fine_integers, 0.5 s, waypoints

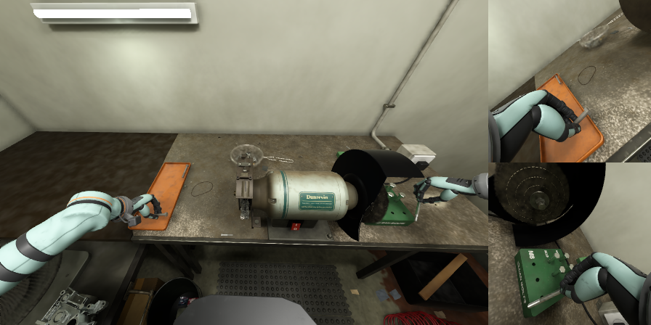R 406 -536 127, 3 0 -100, 86 52 2, 0, tips 12 35 103, 17 41 104, 3 50 107. L 371 303 56, -3 -19 -98, -100 0 3, 3, tips 13 -32 104, 17 -47 106, 3 -48 105. Base. Head 2 40. Camera 101 3 551, 73 2 -68, 3 -100 0
40639,-53592,12716,15316,27093,173,0,1181,3489,10315,1725,4107,10419,343,5011,10654,37128,30277,5646,21084,-21129,1725,293,1275,-3190,10396,1697,-4717,10551,318,-4769,10502,0,0,0,305,6994

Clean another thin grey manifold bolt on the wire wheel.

40636,-53579,12732,15318,27093,169,0,1395,4445,9928,1679,3615,10211,396,4329,10355,37126,30279,5653,21050,-21135,1724,0,1387,-4485,9886,1682,-3822,10178,351,-4301,10305,4,16,2,302,6995
